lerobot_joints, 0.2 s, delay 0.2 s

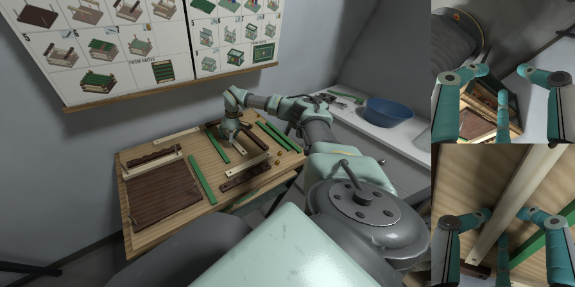R joints 71 57 -79 79 -130 99 86, 525 -429 157, 0 0 -100, 8 100 0, 45, tips 0 -29 147, 27 15 147, -26 15 147. L joints 122 88 -116 134 133 -114 -24, 300 402 297, 0 0 -100, 29 96 0, 49, tips 0 33 147, 28 -17 146, -28 -16 147. Torso joints 429. Base. Head -34 46. Camera 91 -45 716, 57 -40 -72, -57 -82 0
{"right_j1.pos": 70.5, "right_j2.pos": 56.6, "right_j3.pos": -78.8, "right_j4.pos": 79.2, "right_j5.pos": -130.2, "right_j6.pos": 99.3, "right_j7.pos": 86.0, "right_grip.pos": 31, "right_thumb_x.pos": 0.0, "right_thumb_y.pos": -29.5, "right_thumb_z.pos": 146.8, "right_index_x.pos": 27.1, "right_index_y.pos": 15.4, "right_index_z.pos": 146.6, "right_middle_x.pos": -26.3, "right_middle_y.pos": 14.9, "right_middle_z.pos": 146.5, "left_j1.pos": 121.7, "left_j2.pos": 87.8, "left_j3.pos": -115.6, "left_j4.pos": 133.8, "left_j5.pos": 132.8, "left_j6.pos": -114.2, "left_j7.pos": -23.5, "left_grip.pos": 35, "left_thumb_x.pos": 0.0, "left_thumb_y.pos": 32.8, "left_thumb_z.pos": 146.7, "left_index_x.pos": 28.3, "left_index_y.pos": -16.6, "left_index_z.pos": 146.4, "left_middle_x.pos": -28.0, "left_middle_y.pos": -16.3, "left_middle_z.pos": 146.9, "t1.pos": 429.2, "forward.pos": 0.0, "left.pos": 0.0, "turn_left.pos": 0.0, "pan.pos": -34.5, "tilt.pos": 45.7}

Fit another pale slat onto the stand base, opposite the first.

{"right_j1.pos": 70.5, "right_j2.pos": 56.7, "right_j3.pos": -78.8, "right_j4.pos": 79.3, "right_j5.pos": -130.3, "right_j6.pos": 99.2, "right_j7.pos": 86.1, "right_grip.pos": 0, "right_thumb_x.pos": 0.0, "right_thumb_y.pos": -5.2, "right_thumb_z.pos": 134.9, "right_index_x.pos": -1.5, "right_index_y.pos": -1.8, "right_index_z.pos": 131.1, "right_middle_x.pos": 2.1, "right_middle_y.pos": -1.9, "right_middle_z.pos": 131.1, "left_j1.pos": 121.7, "left_j2.pos": 87.8, "left_j3.pos": -115.6, "left_j4.pos": 133.8, "left_j5.pos": 132.8, "left_j6.pos": -114.3, "left_j7.pos": -23.5, "left_grip.pos": 35, "left_thumb_x.pos": 0.0, "left_thumb_y.pos": 33.4, "left_thumb_z.pos": 146.9, "left_index_x.pos": 28.2, "left_index_y.pos": -16.8, "left_index_z.pos": 147.0, "left_middle_x.pos": -28.2, "left_middle_y.pos": -16.6, "left_middle_z.pos": 147.0, "t1.pos": 429.2, "forward.pos": 0.1, "left.pos": 0.0, "turn_left.pos": 0.0, "pan.pos": -34.4, "tilt.pos": 45.7}
